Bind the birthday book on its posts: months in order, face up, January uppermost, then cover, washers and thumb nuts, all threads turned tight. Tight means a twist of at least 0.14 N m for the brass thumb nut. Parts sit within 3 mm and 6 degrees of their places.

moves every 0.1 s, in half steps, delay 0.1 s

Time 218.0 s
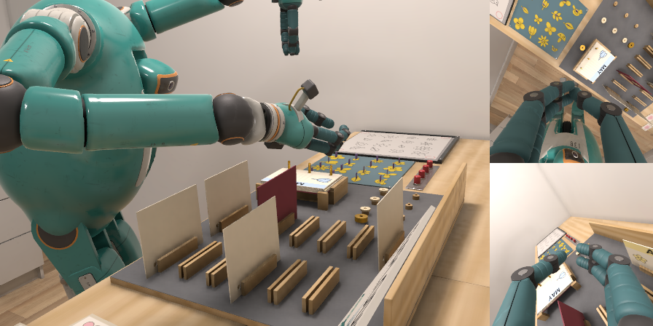C515 R537539456573523564549547426014t500484645i512515646m488515646e423517396 L526506536500600500504500400000t500505645i512497646m488497646e491467599

R527510420457466493500e548490505
R527508420457466493500
R527508418458468495500
R527510418458468495500
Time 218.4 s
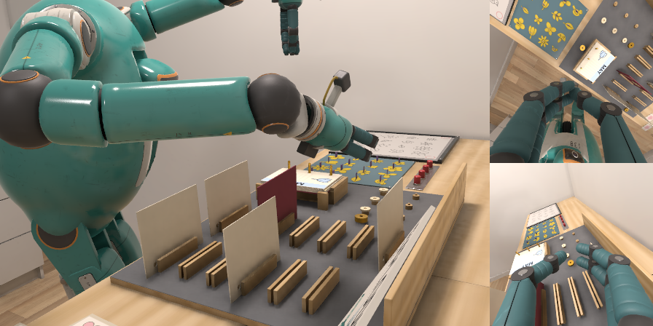C515 R543541438558541570569519431014t500484645i512515646m488515646e432516397 L526505536500600500504500400000t500505645i512497646m488497646e491467599

R527512418458468495500
R523524430464472494500
R517536446472478495500
R510542469482488499500
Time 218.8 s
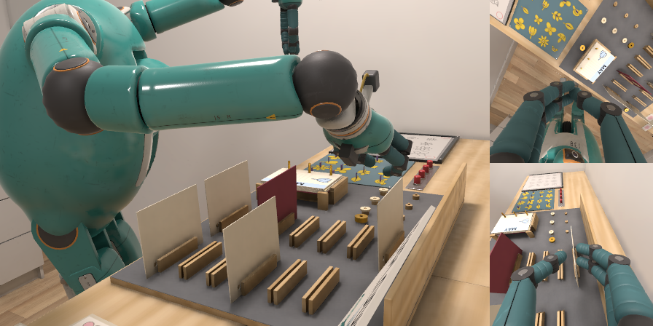C515 R548545422545558568584498446014t500484645i512515646m488515646e448514402 L526505536500600500504500400000t500505645i512497646m488497646e491467599

R504536489
R500522500
R498508501
hold
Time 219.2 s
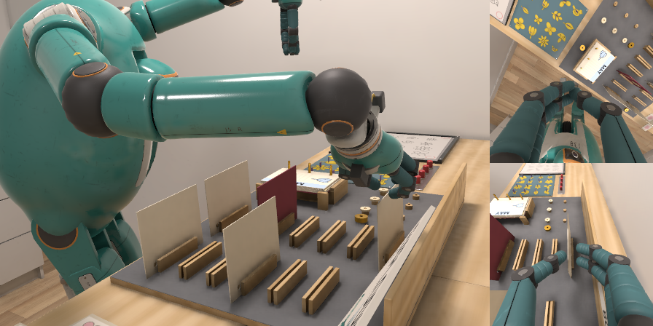C515 R549552419543562566586495449014t500484645i512515646m488515646e453516404 L526505536500600500504500400000t500505645i512497646m488497646e491467599

hold
hold
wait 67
R501512502
R499524503
